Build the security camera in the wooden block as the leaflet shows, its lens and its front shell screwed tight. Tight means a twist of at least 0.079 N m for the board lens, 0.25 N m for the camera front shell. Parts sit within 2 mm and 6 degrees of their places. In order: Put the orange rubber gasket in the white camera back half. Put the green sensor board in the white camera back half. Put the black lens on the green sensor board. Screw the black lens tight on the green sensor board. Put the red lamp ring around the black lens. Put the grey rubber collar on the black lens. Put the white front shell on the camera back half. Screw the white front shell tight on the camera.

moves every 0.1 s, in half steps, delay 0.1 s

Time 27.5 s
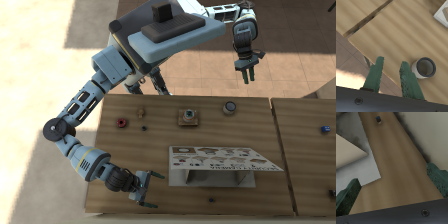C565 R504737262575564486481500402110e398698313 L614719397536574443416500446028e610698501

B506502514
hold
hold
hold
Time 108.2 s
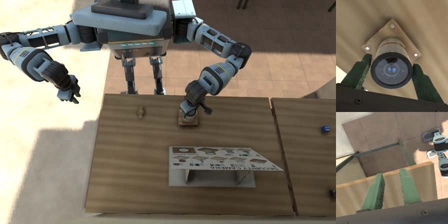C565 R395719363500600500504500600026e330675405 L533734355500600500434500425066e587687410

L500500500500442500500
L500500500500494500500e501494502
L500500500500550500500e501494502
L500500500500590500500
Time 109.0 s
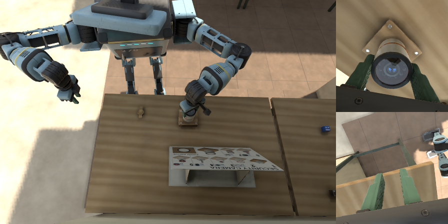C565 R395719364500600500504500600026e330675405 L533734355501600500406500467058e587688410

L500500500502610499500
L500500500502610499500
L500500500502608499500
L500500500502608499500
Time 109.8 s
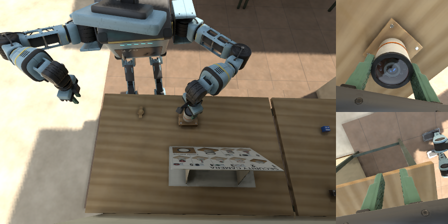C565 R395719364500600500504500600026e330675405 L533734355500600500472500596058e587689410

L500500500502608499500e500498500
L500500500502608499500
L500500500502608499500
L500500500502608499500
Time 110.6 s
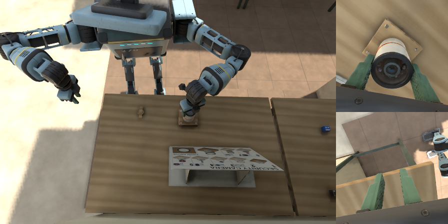C565 R395719364500600500504500600026e330675405 L533734355500600499596501528058e587690410

hold
hold
L500500500501516497500
L500500500501532497500
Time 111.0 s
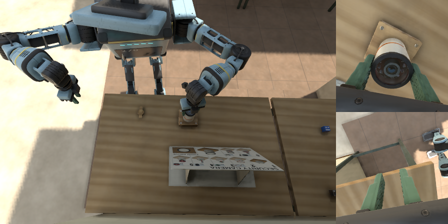C565 R395719364500600500504500600026e330675405 L533734355499600499597501523058e587690410

L500500500501538497500
L500500500501536497500
L500500500501524497500
hold
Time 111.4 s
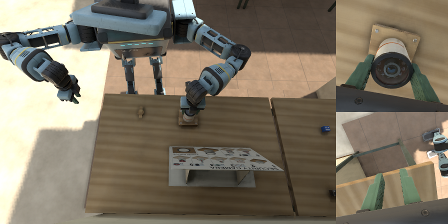C565 R395719363500600500504500600026e330675405 L533734355500600500600500497058e587690410

hold
L500500500499508498500
L500500500499514498500
hold
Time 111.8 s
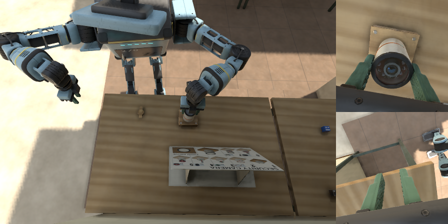C565 R395719363500600500504500600026e330675405 L533734355500600500600500493059e587690410

hold
L500500500502504499517
hold
hold
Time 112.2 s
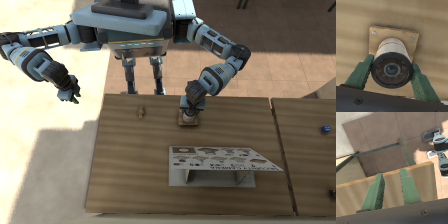C565 R395719364500600500504500600026e330675405 L533734355500600500599500489074e587690409

hold
L502496499
L500474500
L502448499
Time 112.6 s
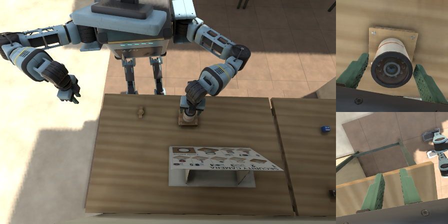C565 R395719363500600500504500600026e330675405 L533732355500600500599500489075e587689409

L512430505
L525426512
L549444524
L570466533
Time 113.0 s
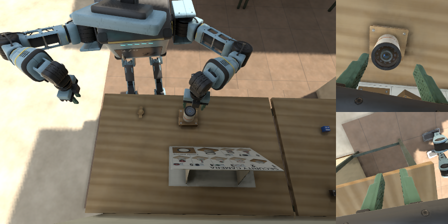C565 R395719363500600500504500600026e330675405 L539718358500600500599500489075e589684412

L581476536e544494560
L580480534e539494561
L564486529e529500550
L545490521e519500535
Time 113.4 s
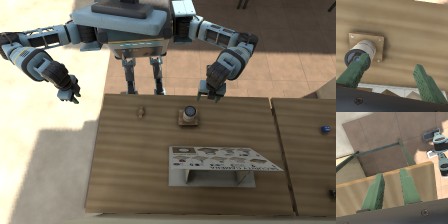C565 R395719364500600500504500600026e330675405 L555713365500600500599500489075e597683425

L525496512
hold
hold
hold
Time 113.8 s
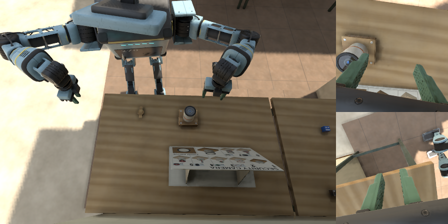C565 R395719363500600500504500600026e330675405 L558713367500600500599500489075e598683427

hold
hold
hold
hold
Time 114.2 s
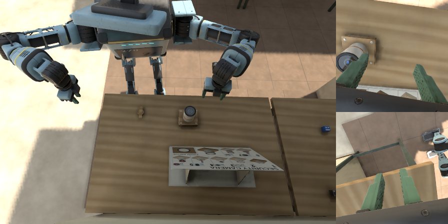C565 R395719363500600500504500600026e330675405 L558713367500600500599500489075e598683427

hold
hold
hold
hold
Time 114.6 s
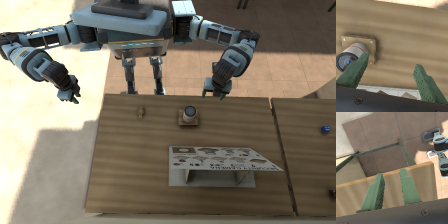C565 R395719363500600500504500600026e330675405 L558713367500600500599500489075e598683427

done
